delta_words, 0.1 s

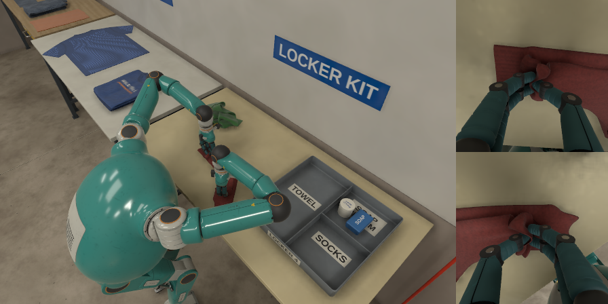R -52 1035 770, 0 100 1, -17 1 -98, 0, tips 0 -11 145, 12 2 146, -12 1 146. L -126 1034 1013, 1 100 -1, 70 -1 -72, 0, tips 0 9 145, 12 -2 147, -12 -2 146. Base. Camera 1856, -2 72 70, 100 3 0

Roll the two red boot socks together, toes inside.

R right 1 down 2 near 1 tipaway 0 open 10t500486500i500520501m500521501 L down 1 away 1 tipaway 0 open 15t500519500i500476500m500475501 B500500500
